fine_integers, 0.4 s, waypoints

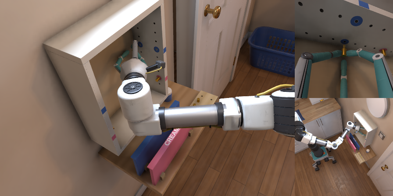R 810 -365 323, 69 -70 -17, 7 30 -95, 15, tips 0 -11 199, 9 7 199, -16 9 200. Base. Camera 326 82 759, 49 -49 -72, -77 -62 -10
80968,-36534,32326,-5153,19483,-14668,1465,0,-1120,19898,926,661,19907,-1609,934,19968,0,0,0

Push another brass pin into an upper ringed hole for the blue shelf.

81038,-37592,32184,-5161,19502,-14659,1,0,-526,19723,342,-112,19629,-1662,993,19977,-8,-1,-1
